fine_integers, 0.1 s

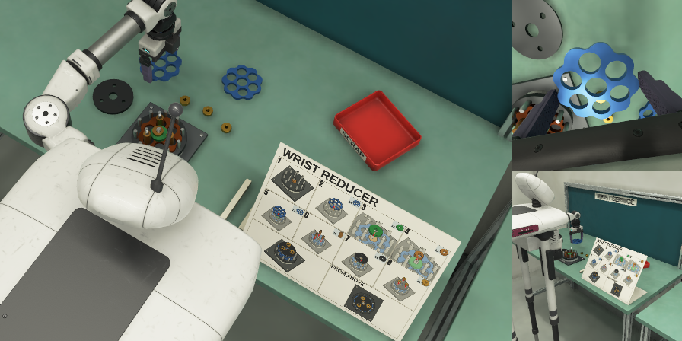R 685 309 109, -1 -1 -100, 100 -1 -1, 102. Base. Camera -302 -385 1791, 44 18 -88, 50 -86 7
68481,30899,10854,22276,22148,-130,10248,0,0,0

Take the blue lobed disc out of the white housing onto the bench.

71132,32496,6454,22290,22141,5,9251,-18,12,1
